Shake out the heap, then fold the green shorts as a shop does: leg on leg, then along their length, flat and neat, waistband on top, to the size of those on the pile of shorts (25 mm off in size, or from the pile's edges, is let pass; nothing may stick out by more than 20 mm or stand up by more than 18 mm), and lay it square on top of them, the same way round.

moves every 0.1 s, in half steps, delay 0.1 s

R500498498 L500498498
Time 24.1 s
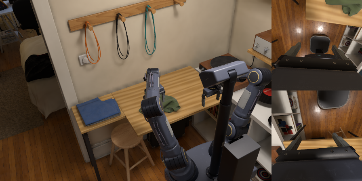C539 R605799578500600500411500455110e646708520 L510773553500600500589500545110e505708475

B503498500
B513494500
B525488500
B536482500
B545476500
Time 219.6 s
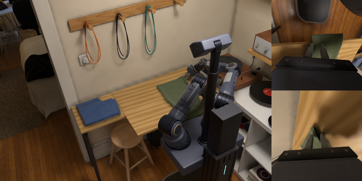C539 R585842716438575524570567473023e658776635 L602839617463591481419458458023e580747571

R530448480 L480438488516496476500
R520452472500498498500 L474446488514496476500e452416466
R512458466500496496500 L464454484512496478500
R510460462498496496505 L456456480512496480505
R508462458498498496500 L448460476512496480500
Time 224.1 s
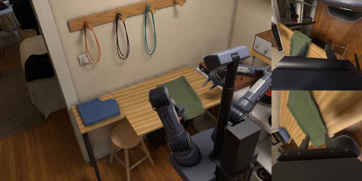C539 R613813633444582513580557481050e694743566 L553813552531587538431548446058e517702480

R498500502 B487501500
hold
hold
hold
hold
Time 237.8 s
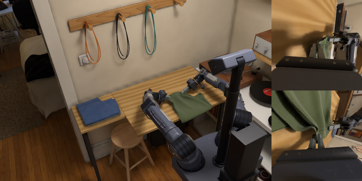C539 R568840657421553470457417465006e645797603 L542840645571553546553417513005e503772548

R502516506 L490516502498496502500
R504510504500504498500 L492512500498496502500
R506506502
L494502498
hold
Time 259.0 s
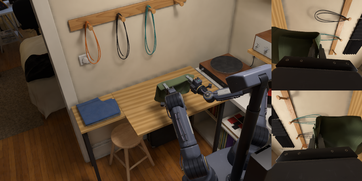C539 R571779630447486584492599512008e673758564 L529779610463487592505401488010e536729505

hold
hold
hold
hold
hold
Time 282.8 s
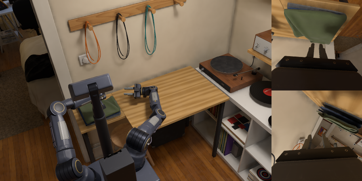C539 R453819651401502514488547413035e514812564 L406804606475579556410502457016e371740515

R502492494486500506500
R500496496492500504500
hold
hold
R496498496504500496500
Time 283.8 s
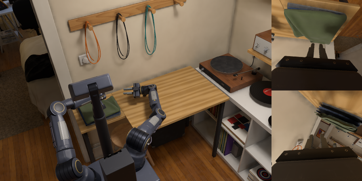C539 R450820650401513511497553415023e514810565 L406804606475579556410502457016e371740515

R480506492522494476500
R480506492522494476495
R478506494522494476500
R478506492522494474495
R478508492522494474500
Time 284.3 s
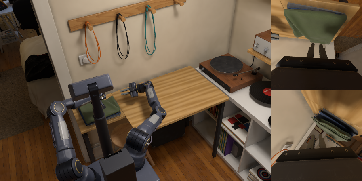C539 R445822649406533510516568428006e515806565 L406804606475579556410502457016e371740515

R480508494522494476500
R478508494522494476500
R476510494522496476500
R476512492522494476500
R476514492522494476493
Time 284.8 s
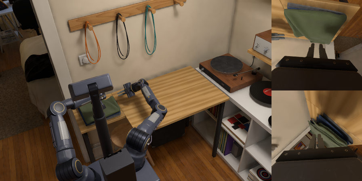C539 R439826648415550514535575444006e517802566 L406804606475579556410502457016e371740515

R476514494522494476500
R474518494522494476500
R474518492522494476500
R476516492518496480500
R482512494514496484500
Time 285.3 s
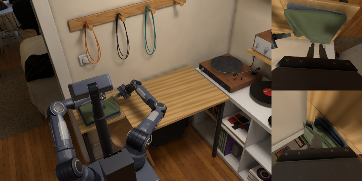C539 R432831646427565521555575463000e516799567 L406804606475579556410502457016e371740515

R484508496512498488500
hold
R498500498502500498500
hold
hold
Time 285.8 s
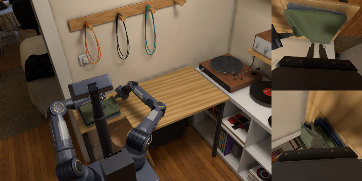C539 R430832646429567523559574466000e516798568 L406804606475579556410502457016e371740515

hold
R498500496
R496506498
R494508498
R494508498
R494508498
R494508500
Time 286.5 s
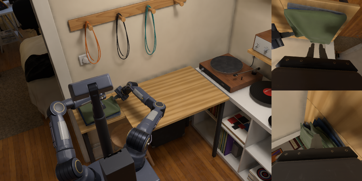C539 R429834646429567523559574466000e515799568 L406804606475579556410502457016e371740515

R494508502
R494508502
R494506502
R494506502
R494504504
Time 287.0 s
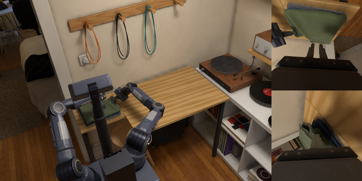C539 R428837647429567523559574466000e513800568 L406804606475579556410502457016e371740515

R494502506
R494498508
R494498508
R494498508
R494498508
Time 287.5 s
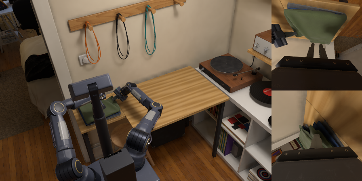C539 R427838650429567523559574466000e509800570 L406804606475579556410502457016e371740515

R494498508
R494498506
R494498508
R494498508
R494498508
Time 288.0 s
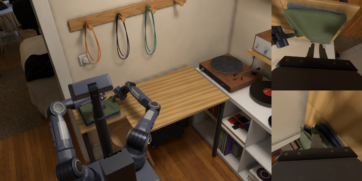C539 R425838653429567523558574466000e505800571 L406804606475579556410502457016e371740515

R496498508
R494498508
R492498508
R494496508
R494496508
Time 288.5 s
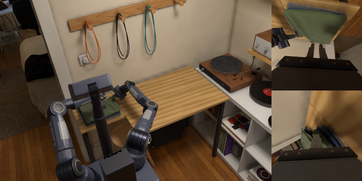C539 R424838655429567523559574466000e501799572 L406804606475579556410502457016e371740515

R494498508
R494498508
R494498508
R494496508
R494498508
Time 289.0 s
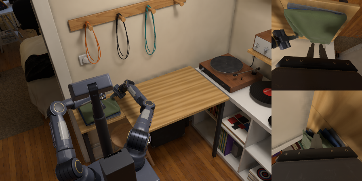C539 R422838659429567523558574466000e496798573 L406804606475579556410502457016e371740515

R494496508
R494498508
R494498508
R494498506
R494496506
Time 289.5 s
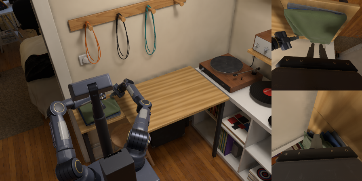C539 R421838661429567523559574466000e490797574 L406804606475579556410502457016e371740515

R494496506
R496498506
R496498502
hold
hold
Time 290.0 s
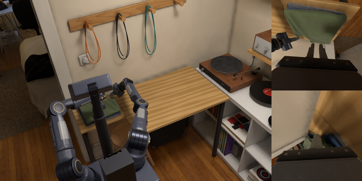C539 R420838663429567523558574466000e486796575 L406804606475579556410502457016e371740515

hold
R506484500
R514470502
R520460502
R528458502496500504514
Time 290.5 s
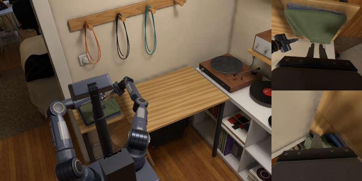C539 R422833664429567523558574466000e487793575 L406804606475579556410502457016e371740515

R530464500488502512507
R530470498482506520509
R532474492480506524500
R536474486478506526512
R534478482478506524500
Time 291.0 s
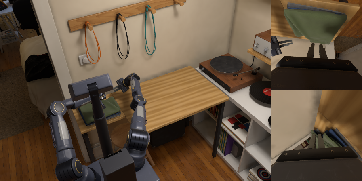C539 R431826664419556517543576452013e483788576 L406804606475579556410502457016e371740515

R534480480478506524504
R532482480478506524500
R532486480478506524504
R524488480478506524500
R520490480478506526503
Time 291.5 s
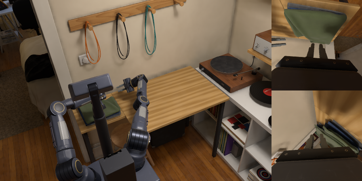C539 R440822660408538512521571433024e489791575 L406804606475579556410502457016e371740515

R518490480478504526500e526524492
R518492480478506524504e536538492
R516492478478506524500e548546488
R518488480478506528503e548552480
R518496478476506526500e542552480
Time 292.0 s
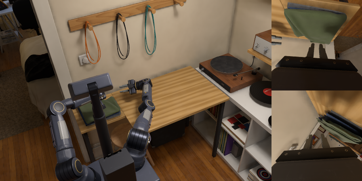C539 R445820657403520511503560420031e499801572 L406804606475579556410502457016e371740515

R512492478478506524503
R512488478480506524500
R512492480482506522500
R508492484486504518500
R504496488490502512500
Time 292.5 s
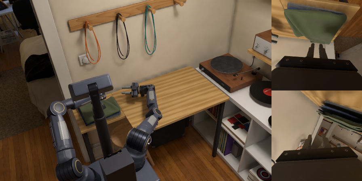C539 R448819653401502514488543411034e509813566 L406804606475579556410502457016e371740515

R500496492494500506500
hold
hold
L508506506500502500505
L516516516500504500516
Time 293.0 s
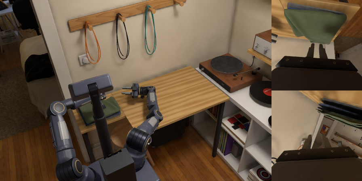C539 R448818652401500514487541409034e509814565 L406805607475579556410502457016e371741516

L526528524498506500500
L530536530496506500521
L534544532496508500500
L534550534496510500513
L530550530496510500500
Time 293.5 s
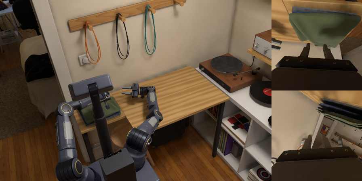C539 R448819652401500514487541409034e509814565 L415815616479581555407500463058e380751523

L528552526498510500500
L524552522
L520550518500502500500
L514542512
L510530508
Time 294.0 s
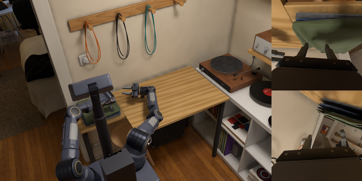C539 R448819652401500514487541409034e509814565 L421829622481582554405500467058e388763528

L506514502
hold
L498498496
hold
hold
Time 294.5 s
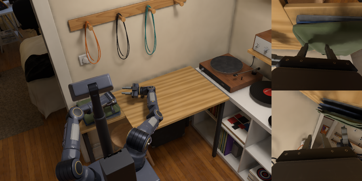C539 R448819652401500514487541409034e509814565 L421831623481582554405500468058e389765528

L500500498
L500502498
L500506496
L498508496
L498510498
L498510498
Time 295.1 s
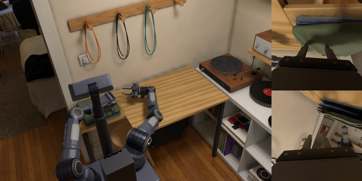C539 R448819652401500514487541409034e509814565 L421833623481582554405500468058e389766528

L500510498
L500510496
L500510496
L498510496
L498510498
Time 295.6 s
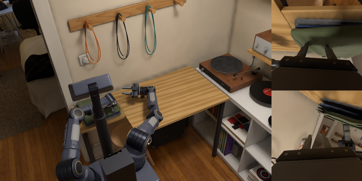C539 R448819652401500514487541410034e509814565 L421837623481582554405500468058e389767529

L500506498
L500502498
L500500496
hold
hold
L498492498
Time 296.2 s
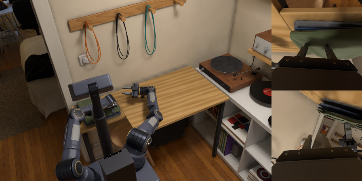C539 R448819652401500514487541410034e509814565 L421838623481582554405500468058e389768529

L498486498
L498480496
L498476496
L498472496
L498474496
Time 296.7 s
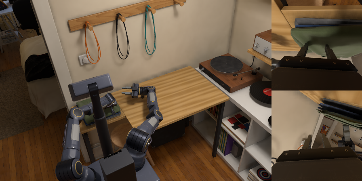C539 R448819652401500514487541409034e509814565 L421834623481582554405500468058e388765528

L498478498
L498482498
hold
hold
hold
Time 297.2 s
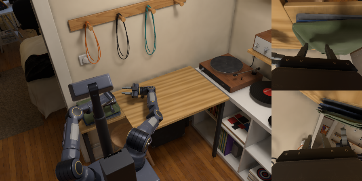C539 R448819652401500514487541409034e509814565 L421830623481582554405500468058e388764528

L488498488500500500504
L476498478500498500508
L462500468
L456502462500496500513
L448500456500494500500
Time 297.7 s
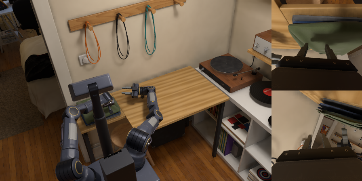C539 R448819652401500514487541409034e509814565 L415830618481582554406500467070e380759526

L446500452500494500504
L442502452500496500500
L444502452500496500505
L446500454500494500500
L452500458
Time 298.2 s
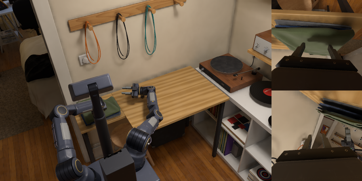C539 R448819652401500514487541409034e509814565 L401831606478582554407500462080e366751519

L460502466498496500500
L470500474
L484500486500498500500
L494498494
hold
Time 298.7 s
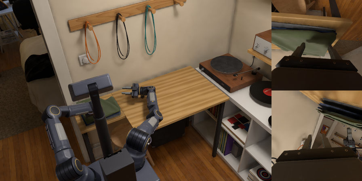C539 R448819652401500514487541410034e509814565 L393831600477582553409500460080e361748516

hold
hold
L500502498
L500504498
L498506498
L498508498
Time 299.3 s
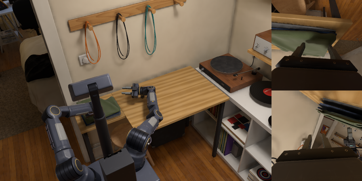C539 R448819652401500514487541409034e509814565 L393832600477582553409500460080e361748516

L498510498
L500510498
L500510498
L500510496
L500510496
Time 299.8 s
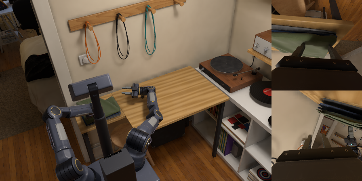C539 R448819652401500514487541409034e509814565 L393835600477582553409500460080e361750517

L498510496
L498510498
L498510498
L500510498
L500508498
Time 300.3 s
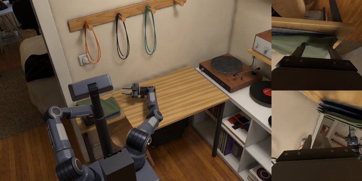C539 R448818652401500514487541410034e509814565 L393838600477582553409500460080e361751518

L500508498
hold
L498502496
L498498498
hold
hold
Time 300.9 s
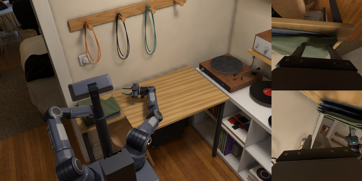C539 R448819652401500514487541409034e509814565 L393839600477582553408500460080e361752518

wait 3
L500494496
L500488496
L500480496
L500474498
L500472498
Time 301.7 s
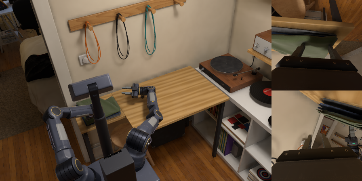C539 R448819652401500514487541409034e509814565 L393836599477582553409500460080e361749517

L500474496
L500478496
L500482498
L500490498
hold
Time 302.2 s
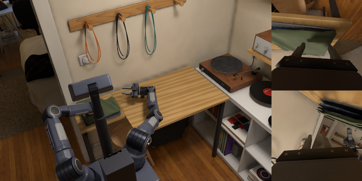C539 R448819652401500514487541410034e509814565 L393830599477582553409500460080e361747515

hold
R506492492504504496508 L502490496500500500504
R516484486508508494520 L504480494502500500509
R526476480512512490500 L510466492
R530472476514516486535 L512458492504500502515
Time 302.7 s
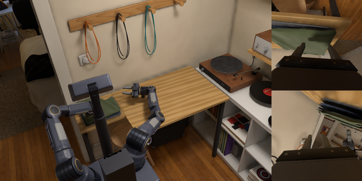C539 R450817651402503518485544412036e517817561 L394828599477581553408500460080e361745514

R536468472518518484500 L516452492504500502500
R540466468520520486524 L518448492506500502505
R544464466520520484500 L518444492506500502500
R544464466518520484508 L520440492506500502503
R542464466518518486500 L520440492504500502500
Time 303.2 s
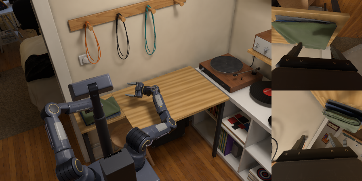C539 R462807643409513538478562425090e535819547 L400813597475578557408500460103e364737511

R542466464516516486509 L522438494504500502503
R544466464516516486500 L526436494504500502500
R544464464516516486507 L526436494504500502500
R542468466516516488500 L526436494504500502500
R540470468514514488504 L524442494504500502504
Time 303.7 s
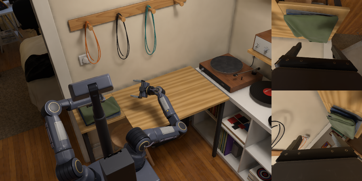C539 R473800635417517553476574438106e549815533 L406798596474576560408500460106e368730507

R534476472512512490500 L520450494
R522480478508508494500e516496474 L514462496502500500500
R510490488504504498500 L508480498502500500500
hold
hold
